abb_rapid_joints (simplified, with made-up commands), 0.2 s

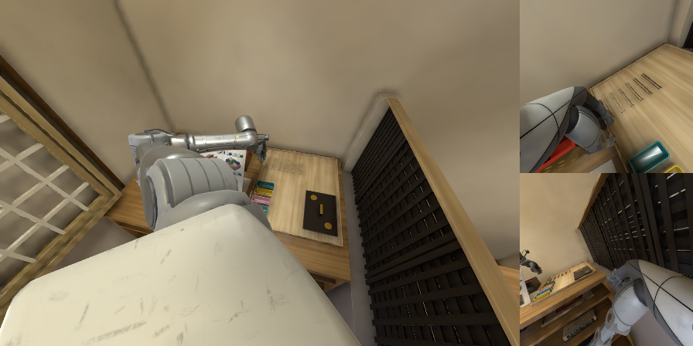R joints -59 5 10 138 91 -68 -27, 137 -164 125, 0 85 -52, 99 8 14, 104, tips 9 -10 133, 25 112 135, 6 113 135, -11 113 131. L joints -29 65 10 110 48 -59 62, 373 652 143, -3 -28 -96, -67 -71 23, 14, tips 16 -36 134, 25 -66 135, 7 -65 135, -11 -44 71. Torso joints 918. Base. Head 64 48. Camera 83 74 765, 29 60 -75, 90 -43 0
T_ROB_R: MoveAbsJ [-59.4,4.8,9.7,137.6,90.9,-68.4,-27.4], v10, fine, tool0;
T_ROB_R: g_MoveTo 103.7;
T_ROB_R: Set_thumb [8.8,-10.0,133.1];
T_ROB_R: Set_index [24.9,112.3,134.9];
T_ROB_R: Set_middle [6.5,112.7,135.3];
T_ROB_R: Set_ring [-11.4,113.1,131.3];
T_ROB_L: MoveAbsJ [-29.3,64.6,10.3,110.2,47.6,-59.1,62.3], v10, fine, tool0;
T_ROB_L: g_MoveTo 13.8;
T_ROB_L: Set_thumb [16.1,-35.5,134.0];
T_ROB_L: Set_index [25.2,-65.8,135.5];
T_ROB_L: Set_middle [7.0,-65.3,135.1];
T_ROB_L: Set_ring [-10.6,-43.6,71.4];
Set_torso [917.9];
Set_base [0.0,0.0,0.0];
Set_head [64.3,48.4];

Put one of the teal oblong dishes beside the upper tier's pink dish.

T_ROB_R: MoveAbsJ [-59.4,4.8,9.6,137.6,90.9,-68.4,-27.4], v10, fine, tool0;
T_ROB_R: Set_thumb [8.8,-9.9,133.1];
T_ROB_R: Set_index [24.9,112.2,134.9];
T_ROB_R: Set_middle [6.5,112.7,135.4];
T_ROB_R: Set_ring [-11.4,113.0,131.4];
T_ROB_L: MoveAbsJ [-24.9,63.3,3.5,115.7,39.7,-67.1,70.3], v300, fine, tool0;
T_ROB_L: g_MoveTo 14.1;
T_ROB_L: Set_thumb [15.9,-36.4,134.2];
T_ROB_L: Set_index [25.2,-65.7,135.5];
T_ROB_L: Set_middle [7.0,-65.4,135.1];
T_ROB_L: Set_ring [-10.6,-43.6,71.5];
Set_base [0.1,-0.1,0.0];
